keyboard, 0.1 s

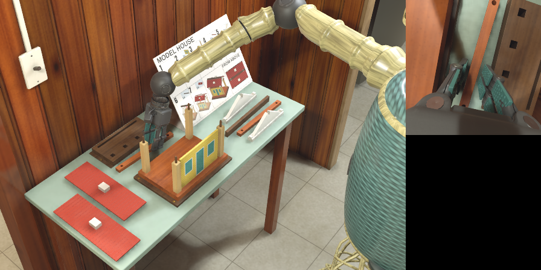R -176 1275 1388, -19 96 -21, -73 0 69, 33. Camera 1302, 0 67 75, 100 0 0

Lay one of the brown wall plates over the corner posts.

> x33
